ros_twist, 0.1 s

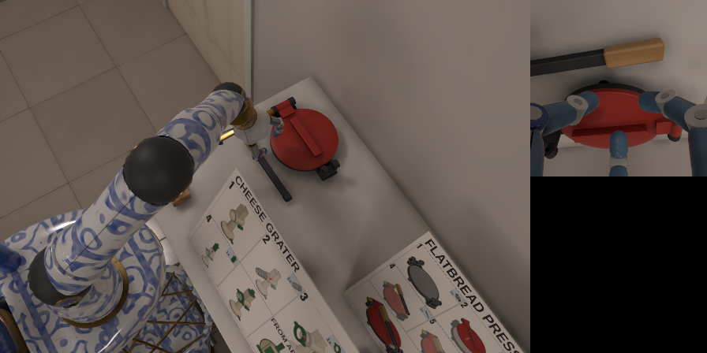R 578 104 91, 34 -6 -94, 63 76 18, 42, tips 0 -29 147, 25 15 147, -25 14 147. Base. Camera 251 -328 1162, 23 30 -92, 83 -56 3

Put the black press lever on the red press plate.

twist: {linear: {x: -0.016, y: -0.062, z: -0.026}, angular: {x: 0.44, y: 0.48, z: -1.44}}
gripper: {position: 0.042}
thumb: {thumb_x: 0.000, thumb_y: 0.000, thumb_z: 0.000}
index: {index_x: 0.000, index_y: 0.000, index_z: 0.000}
middle: {middle_x: 0.000, middle_y: 0.000, middle_z: 0.000}
cmd_vel: {linear: {x: 0.000, y: 0.000}, angular: {z: 0.00}}
